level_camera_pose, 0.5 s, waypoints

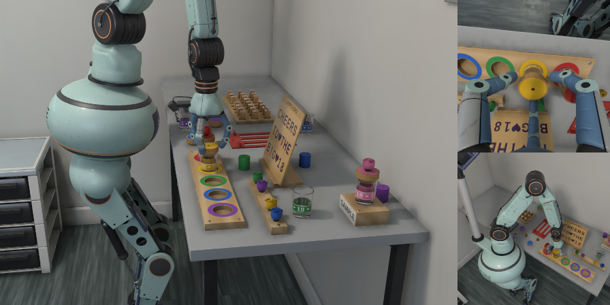R -55 503 1332, 0 100 0, 27 0 96, 62, tips 0 -39 146, 33 19 147, -34 19 147. Base. Camera 594, 0 37 93, 100 -1 0
R486626583500600500527500596062t500500500i500500500m500500500 B500500500

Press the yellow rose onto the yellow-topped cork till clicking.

R494617571501600500538500592043t500509499i491495499m509495498
